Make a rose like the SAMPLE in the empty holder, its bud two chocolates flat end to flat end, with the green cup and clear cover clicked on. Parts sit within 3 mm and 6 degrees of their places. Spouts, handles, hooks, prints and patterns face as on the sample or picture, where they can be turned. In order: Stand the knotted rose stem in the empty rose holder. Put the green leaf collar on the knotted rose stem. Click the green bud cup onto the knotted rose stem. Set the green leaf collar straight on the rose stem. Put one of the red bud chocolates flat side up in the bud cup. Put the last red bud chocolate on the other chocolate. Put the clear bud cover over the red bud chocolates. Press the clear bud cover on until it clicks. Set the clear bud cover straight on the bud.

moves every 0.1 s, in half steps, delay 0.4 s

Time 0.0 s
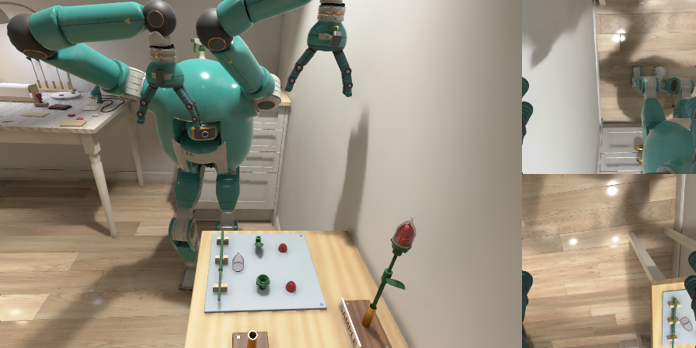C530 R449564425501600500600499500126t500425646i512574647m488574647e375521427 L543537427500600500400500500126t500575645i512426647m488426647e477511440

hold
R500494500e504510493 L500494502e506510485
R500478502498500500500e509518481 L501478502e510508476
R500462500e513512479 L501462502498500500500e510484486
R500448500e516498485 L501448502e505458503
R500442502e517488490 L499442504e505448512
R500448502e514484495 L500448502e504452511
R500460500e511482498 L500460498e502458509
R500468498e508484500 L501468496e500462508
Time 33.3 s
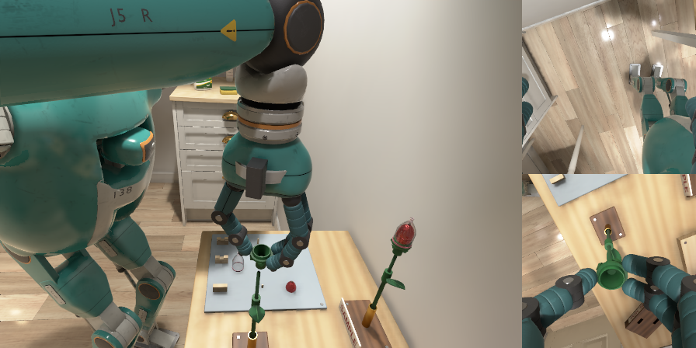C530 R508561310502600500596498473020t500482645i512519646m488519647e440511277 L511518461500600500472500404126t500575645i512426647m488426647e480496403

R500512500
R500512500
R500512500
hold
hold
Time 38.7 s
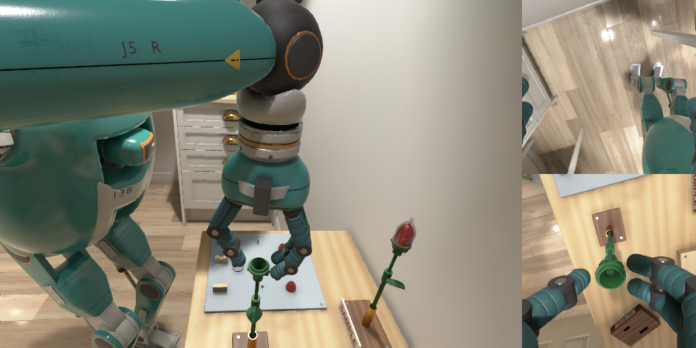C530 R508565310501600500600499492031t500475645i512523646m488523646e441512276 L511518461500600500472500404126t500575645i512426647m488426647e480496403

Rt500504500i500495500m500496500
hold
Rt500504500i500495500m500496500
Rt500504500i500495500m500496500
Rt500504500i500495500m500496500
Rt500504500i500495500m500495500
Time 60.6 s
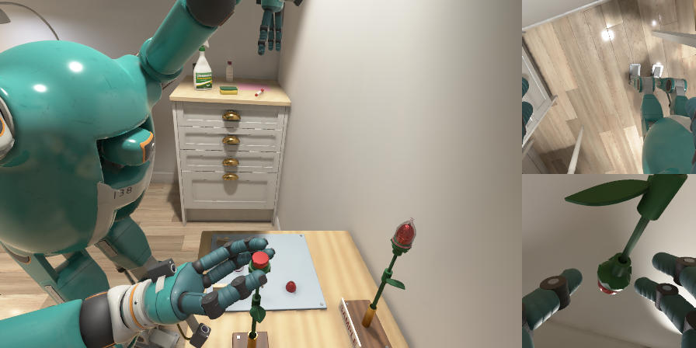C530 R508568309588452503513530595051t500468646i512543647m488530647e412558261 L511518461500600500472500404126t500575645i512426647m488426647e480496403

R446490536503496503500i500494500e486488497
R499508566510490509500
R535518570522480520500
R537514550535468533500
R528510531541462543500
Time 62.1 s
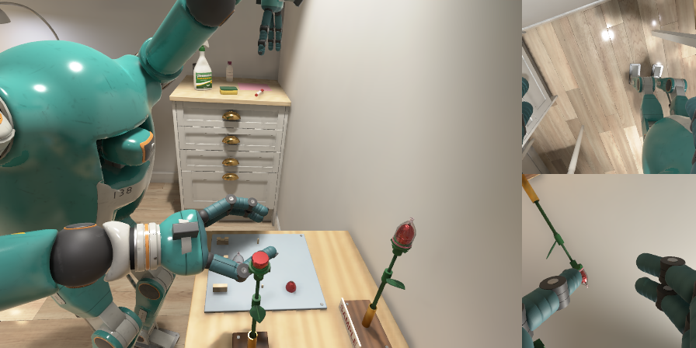C530 R510574330592515537474453584045t500468646i512531647m488530647e407538259 L511518461500600500472500404126t500575645i512426647m488426647e480496403

R517516514512506546500
R517514514510508544500
R517514514508512545500e557426538
R515516514505516547500e561424547
R518516512505522548500e563430554
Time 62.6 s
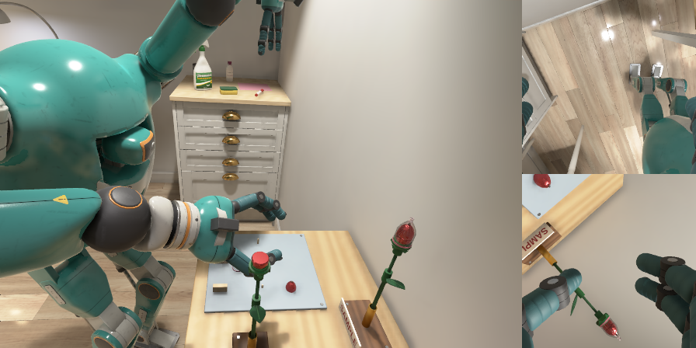C530 R515577334578545543498433574045t500468646i512531647m488530647e415526262 L511519461500600500472500404126t500575645i512426647m488426647e480496403

R521518513504530552500e568452553
R521524515500538560500e577470557
R520526519498546559500
R520524519495550556500
R519524517492554552500
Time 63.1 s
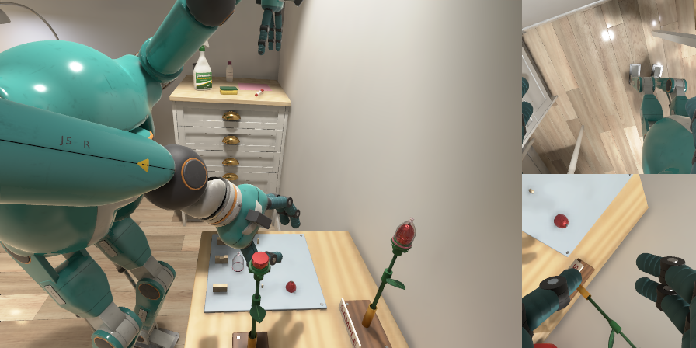C530 R520582337559571537537435566045t500468646i512531647m488530647e430508273 L511518461500600500472500404126t500575645i512426647m488426647e480496403

R517526514488556549500
R517530514487558544500
R517538514486558540500e568518584
R516556512489546530500e561534572
R514568510491530519500e549544553
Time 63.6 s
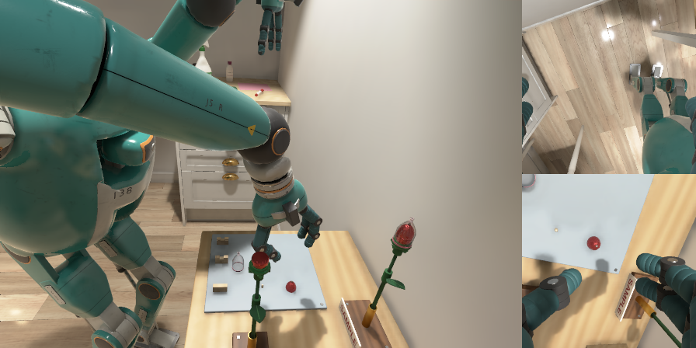C530 R525589341527595515587469538045t500468646i512531647m488530647e452503290 L511518461500600500472500404126t500575645i512426647m488426647e480496403

R509562504496514509500e530538528
R506540501
R500522500
hold
hold
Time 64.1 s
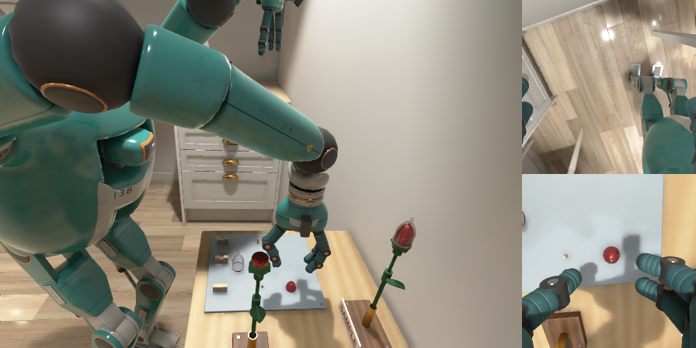C530 R528603344501600500600499500045t500468646i512531647m488530647e469511309 L511518461500600500472500404126t500575645i512426647m488426647e480496403

hold
R500510500t500506500i500494500m500494500
R500520500
R500532500t500506499i500494499m500493499
R500536500t500502499i500498499m500498499
R500530500t500509497i500493498m500492498
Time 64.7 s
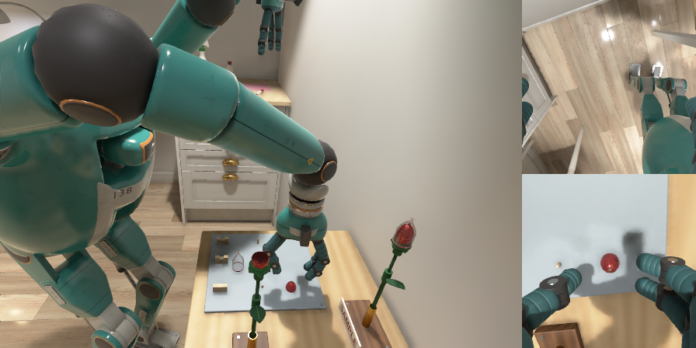C530 R529607344501600500600499500045t500468646i512531647m488530647e471514311 L511518461500600500472500404126t500575645i512426647m488426647e480496403

R500518500t500503500i500498500m500498500
R500508500t500509498i500493499m500493498
Rt500498501i500501501m500502500
Rt500497501m500502501
hold
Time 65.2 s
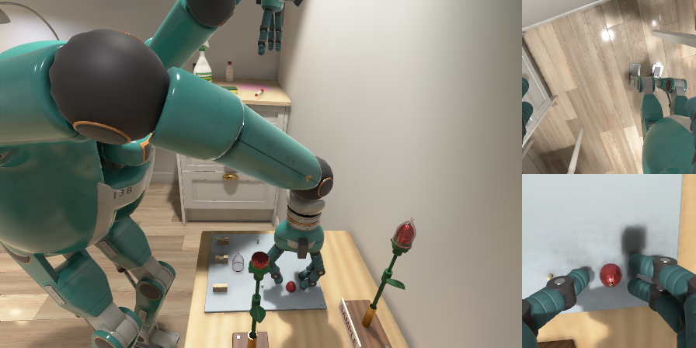C530 R529614344501600500600499500030t500476645i512523646m488522646e473518311 L511519461500600500472500404126t500575645i512426647m488426647e480496403

Rt500502501i500497501m500497501
Rt500509500i500490500m500495500
Rt500504500i500495500m500495500
Rt500505500i500494500m500495500
Rt500503500m500495500
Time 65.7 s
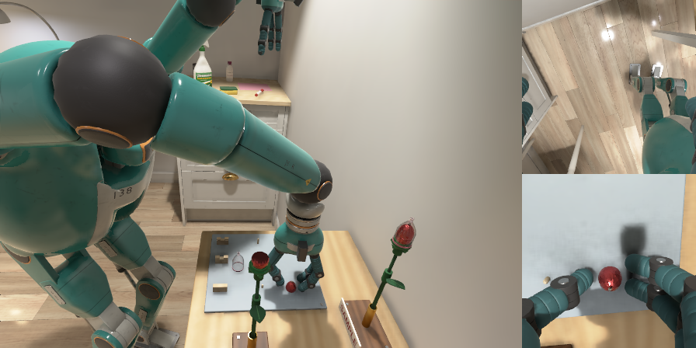C530 R529615344501600500600499500027t500478645i512522646m488521647e473519311 L511518461500600500472500404126t500575645i512426647m488426647e480496403

Rt500503499i500497499m500498499
R500498500t500505498i500496498m500497498
R500488500
R499472498i500497499m500495498
R497446493e485462494
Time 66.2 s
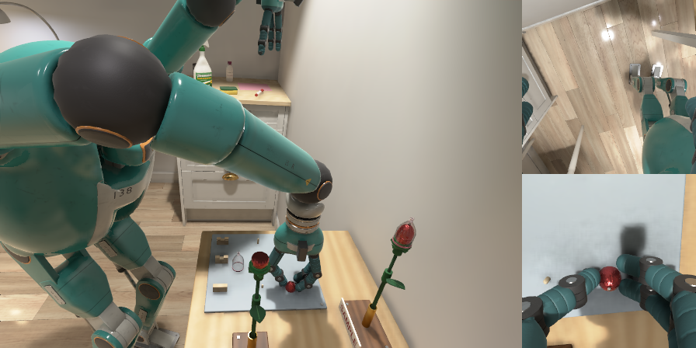C530 R529615344501600500600499500013t500484645i512514647m488515647e473519311 L511518461500600500472500404126t500575645i512426647m488426647e480496403

R493424488
R487406476
R482394465499500498500m500495499
R474394455e445438462
R469398449e441444461
